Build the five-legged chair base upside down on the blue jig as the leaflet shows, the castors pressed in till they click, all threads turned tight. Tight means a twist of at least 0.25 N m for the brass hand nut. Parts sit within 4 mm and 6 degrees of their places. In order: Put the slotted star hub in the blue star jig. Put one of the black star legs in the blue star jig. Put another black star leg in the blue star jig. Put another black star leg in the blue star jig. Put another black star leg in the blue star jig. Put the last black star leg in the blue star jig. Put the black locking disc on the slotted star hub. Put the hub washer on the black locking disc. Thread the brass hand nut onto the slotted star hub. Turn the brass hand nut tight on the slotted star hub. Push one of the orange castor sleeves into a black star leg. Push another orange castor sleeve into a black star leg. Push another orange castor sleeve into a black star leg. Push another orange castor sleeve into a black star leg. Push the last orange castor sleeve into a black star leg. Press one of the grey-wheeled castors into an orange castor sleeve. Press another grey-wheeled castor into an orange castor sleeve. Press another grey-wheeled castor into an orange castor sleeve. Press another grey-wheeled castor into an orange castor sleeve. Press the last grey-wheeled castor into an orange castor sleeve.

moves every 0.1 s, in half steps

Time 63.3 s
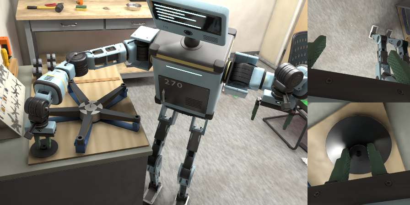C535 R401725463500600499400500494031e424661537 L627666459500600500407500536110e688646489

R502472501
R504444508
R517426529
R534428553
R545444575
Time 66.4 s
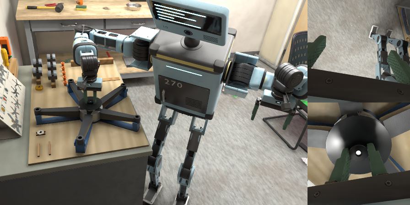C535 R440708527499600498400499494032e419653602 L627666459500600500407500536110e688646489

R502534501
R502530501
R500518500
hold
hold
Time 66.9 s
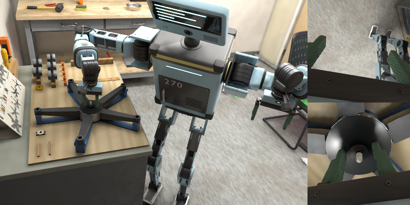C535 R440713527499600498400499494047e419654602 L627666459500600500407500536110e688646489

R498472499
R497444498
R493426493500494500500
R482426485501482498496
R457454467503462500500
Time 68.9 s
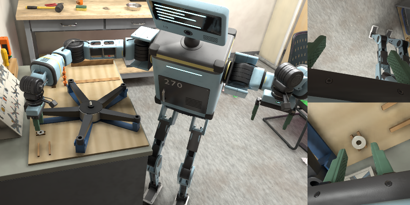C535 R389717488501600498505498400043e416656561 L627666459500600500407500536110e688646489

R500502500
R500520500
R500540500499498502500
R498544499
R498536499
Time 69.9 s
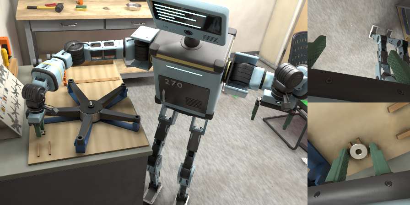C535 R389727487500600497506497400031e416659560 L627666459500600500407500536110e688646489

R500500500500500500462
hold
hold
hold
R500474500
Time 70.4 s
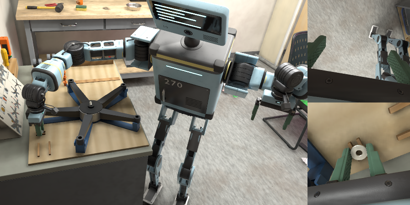C535 R389727487500600498508498400027e416659560 L627666459500600500407500536110e688646489

R503448502
R518420513
R540428530
R560444547
R577462561
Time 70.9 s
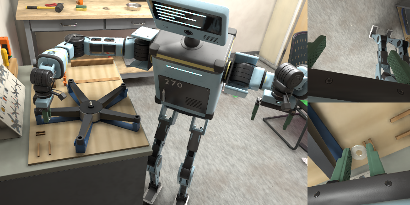C535 R399710495499600497506497400027e415654570 L627666459500600500407500536110e688646489

R587468568
R588468569
R589470568
R591470569
R588472569
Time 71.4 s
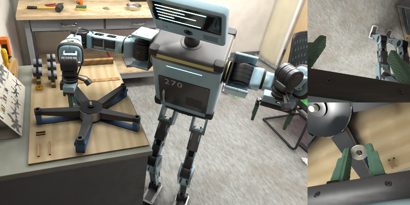C535 R424701514499600497506497400027e416653590 L627666459500600500407500536110e688646489

R586472565498500499500
R575482557
R557496545
R537516528
R520528514
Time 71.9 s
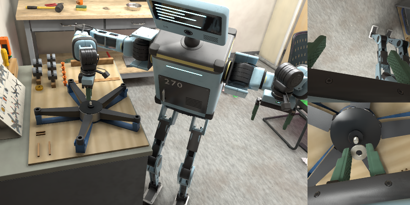C535 R439700526499600497506497400027e419652602 L627666459500600500407500536110e688646489

R507522505
R502508501
hold
hold
R504514501
R506526502501500498500
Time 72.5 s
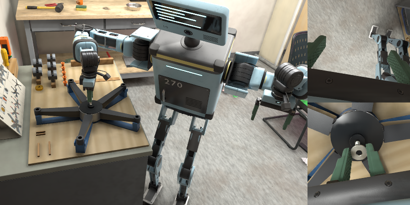C535 R440703527499600497506497400027e419653602 L627666459500600500407500536110e688646489

R503526502
R500516500
R500508500
hold
hold
hold
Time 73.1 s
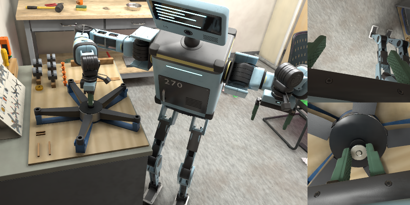C535 R440707527500600497506497400027e419653602 L627666459500600500407500536110e688646489

R500516500500500500515
R500530500
R500524500
hold
hold
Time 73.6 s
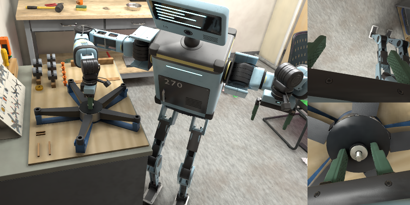C535 R440712527500600497506497400042e419653602 L627666459500600500407500536110e688646489

hold
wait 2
R499474502
R496446502
R480436511
R461444524502500501512e509502529
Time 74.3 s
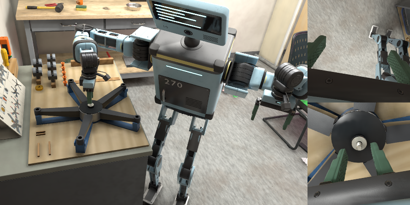C535 R438702528500600497506497400042e420653604 L627666459500600500407500536110e688646489

R434470542e519510550
R412496553501498498500e527514563
R399510561e531508561
R398516562e529506552
R395518563502498501500e524506539
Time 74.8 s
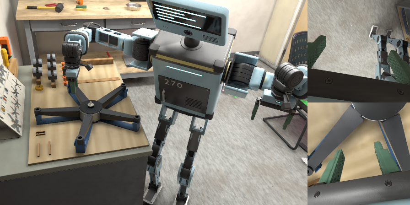C535 R415700542501600498507497400054e427655619 L627666459500600500407500536110e688646489

R395516563e520504531
R395516563502498501500e514504522
R396516564
R396516561502498501500
R395516563
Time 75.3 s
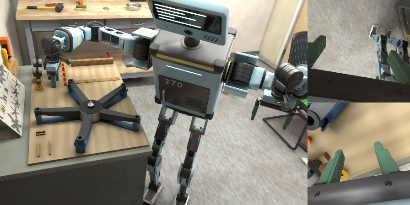C535 R386705560501600498509498400054e430655623 L627666459500600500407500536110e688646489

R395516563500498503500e490498486
R399516561e483502476
R413518551502498501500e480500469
R430524541e481502472
R457534523e488502479
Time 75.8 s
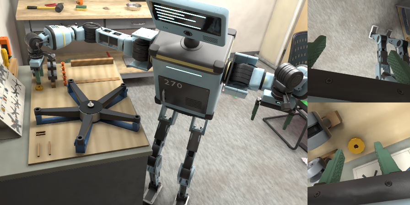C535 R362710575501600498510498401054e426655617 L627666459500600500407500536110e688647489

R477536508
R490526503
hold
hold
hold
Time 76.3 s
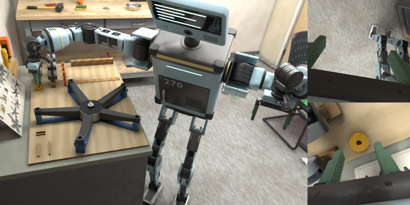C535 R358715576500600499511499401054e425655615 L627666459500600500407500536110e688646489

R500524500499498502500
R498548499
R497552500499498502500
R498544499
R500526500
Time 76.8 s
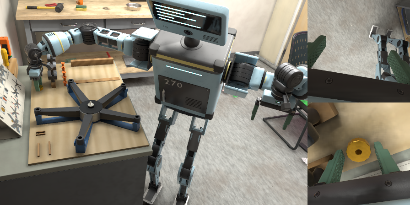C535 R358726576499600498512498401054e424655614 L627666459500600500407500536110e688646489

hold
hold
R500500500500500500460
R500500500500500500460
R500500500500500500460
R500500500500500500460
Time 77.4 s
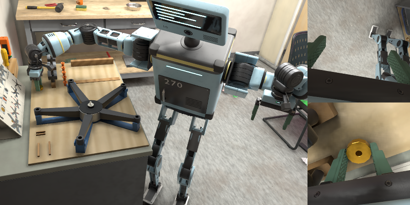C535 R358726576499600498512498401040e424655614 L627666459500600500407500536110e688646489

hold
hold
R501474498
R506446495500498500500
R525432486500488500500
R547434472500476500500e517506529
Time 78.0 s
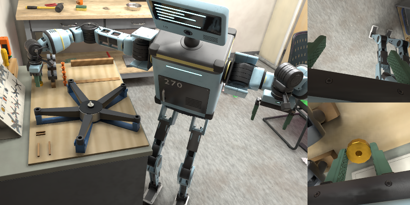C535 R360717575499600498516498401040e426655617 L627666459500600500407500536110e688646489

R570450456500462500500
R589466443498452499500
R600474438500450497500
R602476438501448498500e510502514
R604476436500446500500e504506505
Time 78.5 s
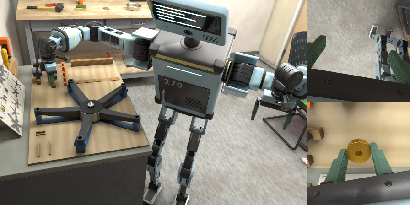C535 R384707560499600498556499417040e430655624 L627666459500600500407500536110e688646489

R602476438498448499500
R604476436500446497500
R604476436501446498500
R604478436501448498500e479498468
R601478436498448499500e474502457
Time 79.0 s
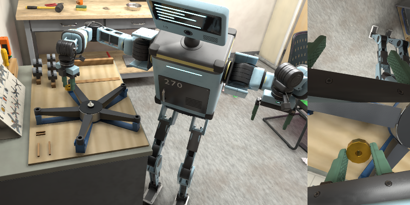C535 R412700543499600498589500454040e427655619 L627666459500600500407500536110e688647489

R602476435498446499500
R600476438500448500500
R587486449501456498500
R569496458500464497500
R544516472500478497500
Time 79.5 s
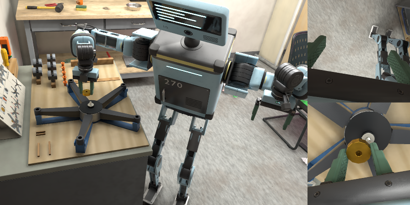C535 R437696528500600497600500496040e420653604 L627666459500600500407500536110e688646489

R522530486500490500500
R508522496500496500500
hold
hold
R502512501501500498500
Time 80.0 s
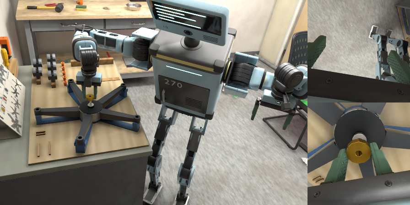C535 R439700527500600498600500501040e419653602 L627666459500600500407500536110e688646489

R503522500
R502522501501502498500
R502518501
hold
R500502500
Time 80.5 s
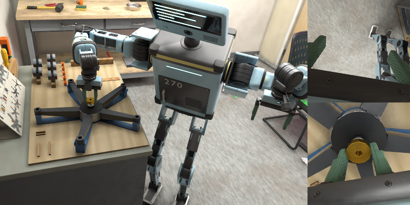C535 R440705527501600498600499500040e419653602 L627666459500600500407500536110e688646489

hold
hold
R500506500
R500512500500504500500
R500508500500528500500
R500502500500556500500
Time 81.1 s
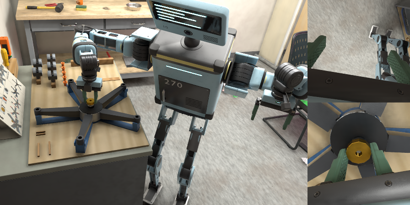C535 R440707527501600499600499491040e419653602 L627666459500600500407500536110e688646489

R500502500500584500500
R500502500500604500500
R500502500500612500500
R500502500500612500500
R500502500500612500500
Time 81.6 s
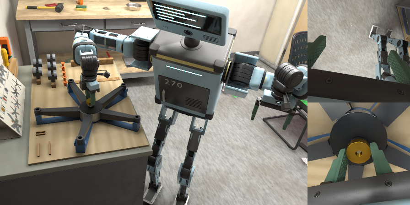C535 R440707527500600498551498414040e419653602 L627666459500600500407500536110e688646489

R500502500500614500500
R500502500500612500500
R500502500500614500500
R500502500500614500500
R500502500500612500500
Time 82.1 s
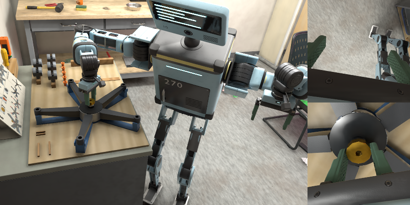C535 R440707527500600499448499414040e419653602 L627666459500600500407500536110e688646489

R500502500500612500500
R500502500500612500500
R500502500500614500500
R500502500500614500500
R500502500500612500500
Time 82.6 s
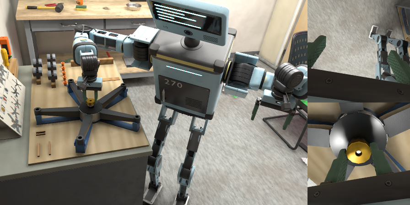C535 R440707527500600499400500505040e419653601 L627666459500600500407500536110e688646489

R500502500500612500500
R498502499500612500500
R498502499500612500500
R498502499500614500500
R498502499500614500500
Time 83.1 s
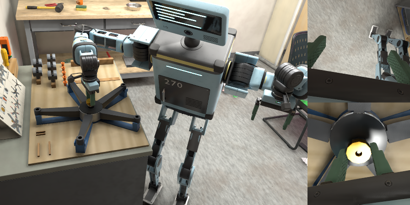C535 R440707527500600500456500590040e419653601 L627666459500600500407500536110e688646489

R498502499500614500500
R498502499500614500500
R500502500500614500500e500506503
R500502500500610500500
R500502500500594500500
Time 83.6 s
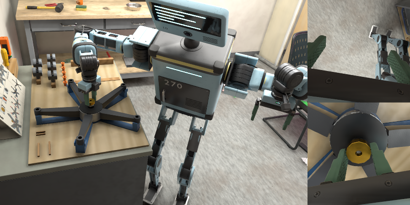C535 R440707527501600499558500582040e419654601 L627667459500600500407500536110e688647489

R500502500500572500500
R500502500500540500500
R500502500500514500500
hold
hold
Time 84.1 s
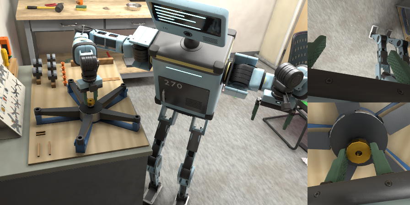C535 R440707527501600499582500557040e419653602 L627666459500600500407500536110e688647489

R500502500500498500510
R500502500500498500509
hold
hold
R500500500500496500500
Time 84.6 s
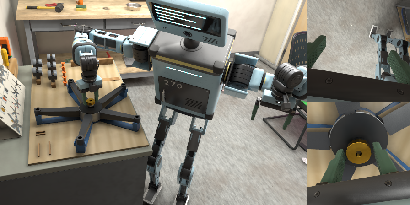C535 R440707527501600499582500558049e419653601 L627666459500600500407500536110e688647489

R500500500500472500500
R500500500500442500500
R500500500500414500500
R500500500500394500500
R500500500500388500500
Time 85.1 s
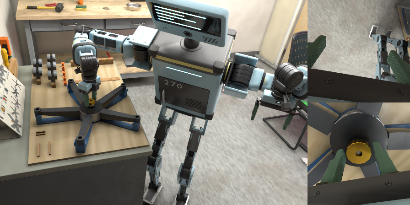C535 R440707527501600500533500594049e419653601 L627666459500600500407500536110e688647489

R500500500498386499500
R500500500498386499500
R499500502500386500500
R500500500499386502500
R500500500500384500500
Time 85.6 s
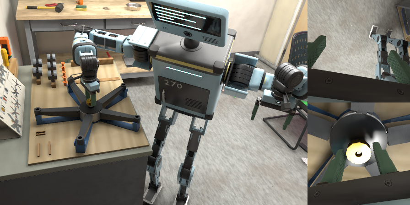C535 R440707527501600499432501573049e419653601 L627666459500600500407500536110e688647489

R500500500500386500500
R498500499500386500500
R500500500500386500500
R500500500500386500500
R500500500498386499500
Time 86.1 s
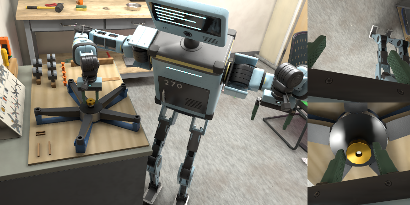C535 R440707527500600500404500473049e419653601 L627666459500600500407500536110e688647489

R500500500498386499500
R500500500500384500500
R500500500500386500500
R500500500500386500500
R500500500500386500500
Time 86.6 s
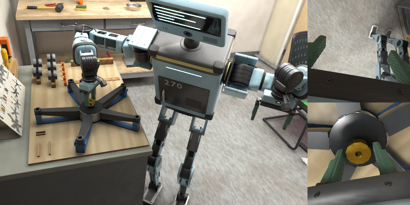C535 R440707527500600499479499402049e419653602 L627666459500600500407500536110e688647489

R500500500500384500500
R500500500500386500500
R500500500500386500500
R500500500500386500500
R500500500500384500500
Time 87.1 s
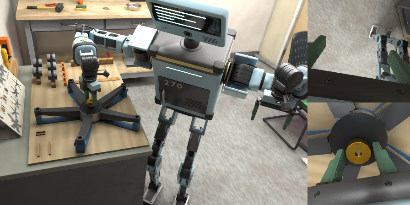C535 R440707527500600499577499437049e419653602 L627666459500600500407500536110e688647489

R500500500500388500500
R500502500500404500500
R500500500500428500482
R500500500500460500500
hold
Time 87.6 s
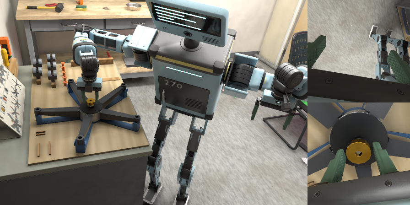C535 R440707527501600499600499508049e419652602 L627666459500600500407500536110e688647489

R500500500500498500500
hold
hold
hold
hold
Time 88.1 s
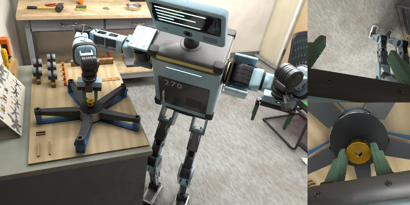C535 R440707527501600499600499509040e419652602 L627666459500600500407500536110e688647489

R500500500500506500500
R500500500500530500500
R500500500500558500500e500504500
R500500500500586500500
R500500500500604500500
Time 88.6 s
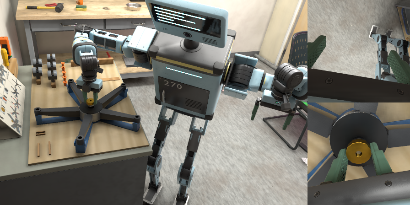C535 R440707527501600499595499468040e419653602 L627666459500600500407500536110e688648488

R500500500500612500500
R500500500500614500500
R500500500500616500500
R500500500500616500500
R500500500500614500500
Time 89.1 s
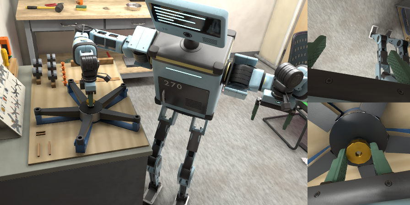C535 R440707527500600499517499401040e419653602 L627666459500600500407500536110e688648488

R500500500500614500500
R500500500500616500500
R500500500500616500500
R501500498500616500500
R501500498500614500500
